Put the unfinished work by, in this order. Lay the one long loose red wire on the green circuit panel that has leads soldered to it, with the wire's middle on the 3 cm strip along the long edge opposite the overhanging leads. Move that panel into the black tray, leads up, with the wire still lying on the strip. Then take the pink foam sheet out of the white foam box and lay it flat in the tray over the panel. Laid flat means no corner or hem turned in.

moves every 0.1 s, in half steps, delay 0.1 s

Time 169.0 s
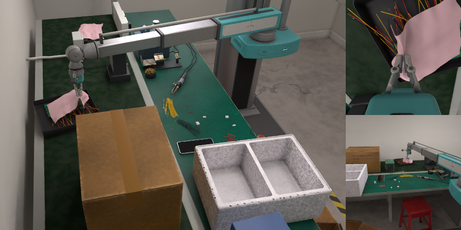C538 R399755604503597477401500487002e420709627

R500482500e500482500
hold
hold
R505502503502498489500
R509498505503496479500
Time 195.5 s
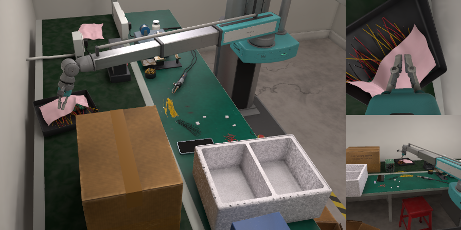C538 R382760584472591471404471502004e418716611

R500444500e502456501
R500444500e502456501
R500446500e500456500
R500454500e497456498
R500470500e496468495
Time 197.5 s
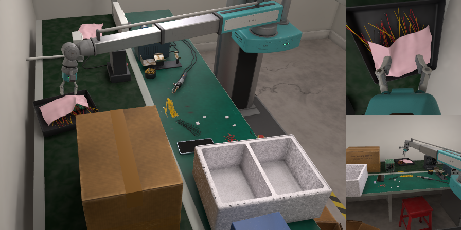C538 R391746592489596473411478460047e419700618

R506504506508468498500
R506504506510468499500
R508504507510466499500
R508504507509466501500
R506502506509468501500
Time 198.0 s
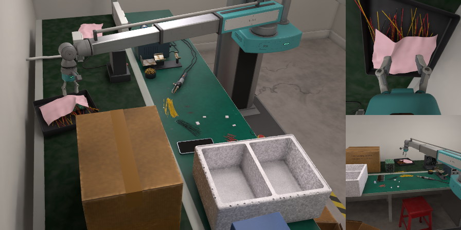C538 R393747594498598479428484432047e416700616

R506502506509468501500
R506502506509466501500
R507502509511466502500
R507500509510468503500
R505500508508468502500
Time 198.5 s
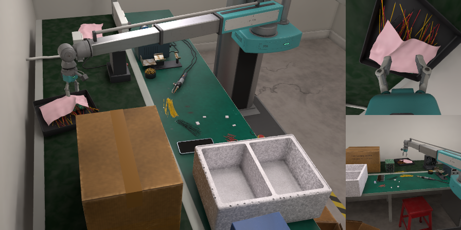C538 R394748596501599488453490412047e416700614

R504500509508468502500
R501502510509468505500
R503502511509466505500
R501500510509466505500
R499500509508466507500
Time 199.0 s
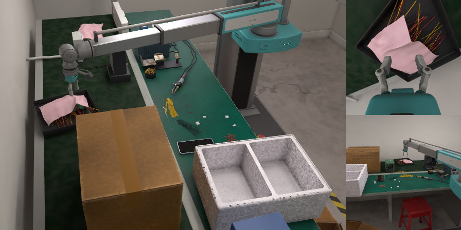C538 R395749599500600496483496401047e417700613

R499500509508468507500
R499500509506468506500
R497500510505466508500
R497498510505468508500
R498498508506474506500
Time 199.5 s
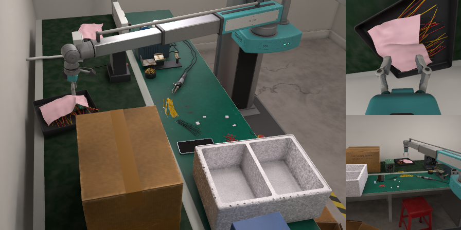C538 R395748601493600501515502401047e420700613

R498498503504482505500
R499498502501490503500
hold
hold
hold
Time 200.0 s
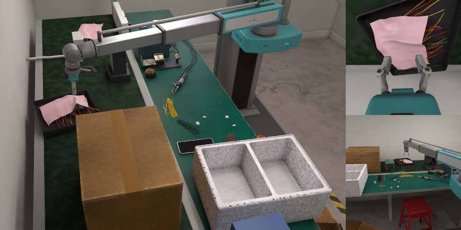C538 R394748602490599502526505404047e421700613

R500504500
R500516500e501516498
R500532500e501532498
R500546500e500542500
R500556500e500544500
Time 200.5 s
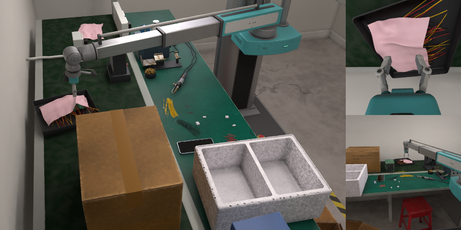C538 R394753602490599502526505404047e421703613

R500556500e500544500
R500556500e500544500
R500556500e500544500
R500552500e501544498
R500540500e503540499
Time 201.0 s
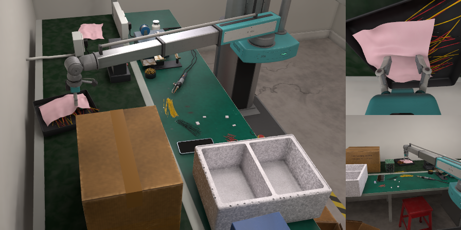C538 R394766602491600502526505404047e421716613

R500522500e503522499
hold
hold
hold
hold
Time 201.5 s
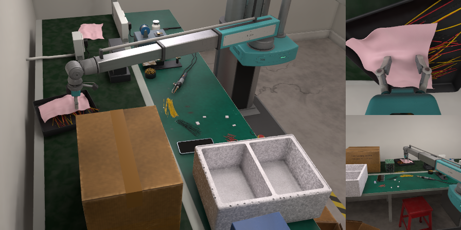C538 R394770602490599502526505404047e421721613

hold
hold
R500504500
R500506500
R500508500
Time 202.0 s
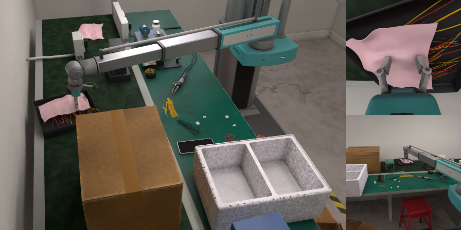C538 R394770602490599502526505404047e421721613

R500508500
R500508500
R500508500
R500506500
R500498500
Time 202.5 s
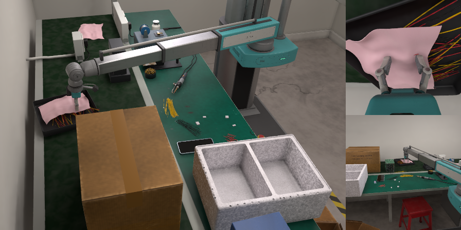C538 R394772602490599502526505404048e421724613

hold
hold
R500500500
hold
R500498500
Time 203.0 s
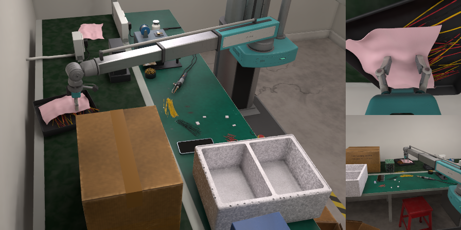C538 R394772602490599502526505404047e421723613

R500490500e500490500
R500478500e500478500
R500464500e500466500
R500452500e500458500
R500442500e503456499
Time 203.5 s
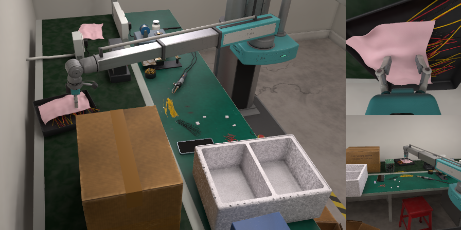C538 R394766602490599502526505404047e421719613

R500442500e503456499
R500442500e502456501
R500442500e502456501
R500444500e500456500
R500442500e500456500
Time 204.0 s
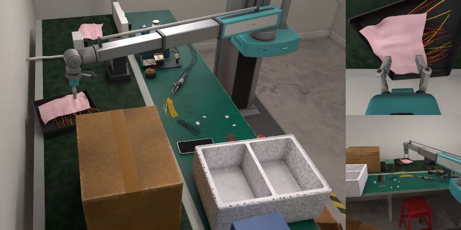C538 R394754602490599503526505404047e421706613

R500442500e502456501
R500444500e500456500
R500442500e502456501
R500442500e502456501
R502448501e500456500
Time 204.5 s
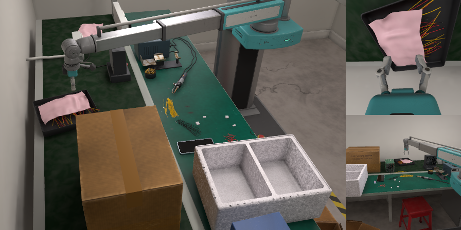C538 R394741602490599503526505404047e421694613

R502458501e499460502
R500476500e499476502
hold
hold
hold
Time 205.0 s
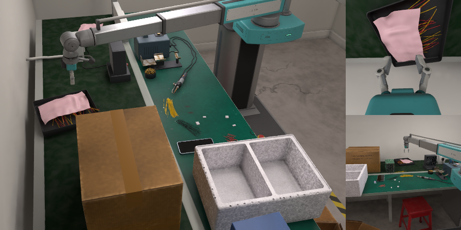C538 R394734602490599502526505404047e421686613

hold
hold
hold
hold
hold
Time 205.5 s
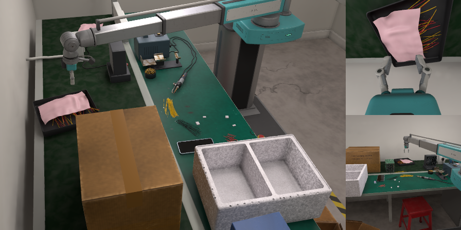C538 R394734602490599502526505404047e421686613

hold
hold
hold
hold
hold
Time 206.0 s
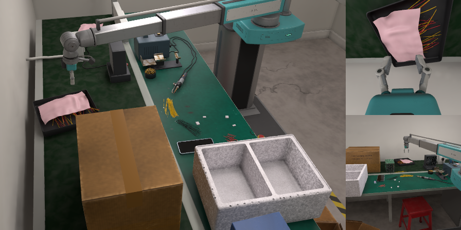C538 R394734602490599502526505404047e421686613

hold
hold
hold
hold
hold
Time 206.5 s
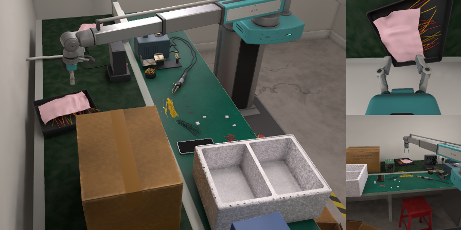C538 R394734602490599502526505404047e421686613

done
